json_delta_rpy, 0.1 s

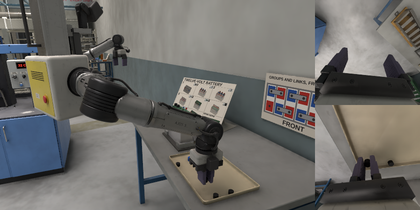R 142 -725 53, 0 0 -100, 88 -48 0, 16. L 548 233 368, 0 0 -100, 0 -100 0, 94. Base. Camera -394 -1016 477, 70 66 -27, 68 -74 -3

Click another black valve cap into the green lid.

{"right": {"position": {"x": 2.7, "y": 2.9, "z": 27.8}, "grip": 0.09}}
